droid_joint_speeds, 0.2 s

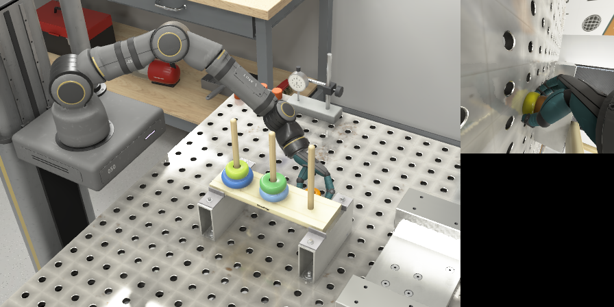R joints -41 66 -24 70 -59 31 53, 641 134 14, 19 -68 -71, 96 28 0, 41, tips 13 12 104, 17 66 105, 3 65 105. Torso joints 586. Base. Camera 1154 -917 1114, -45 63 -63, 84 53 -6

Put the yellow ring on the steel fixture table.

[0.00, 0.02, 0.00, -0.02, 0.00, 0.00, 0.00, 0.45, -0.005, -0.074, 0.011, 0.003, 0.048, 0.005, -0.002, 0.026, 0.004, 0.000, 0.000, 0.000, 0.00]
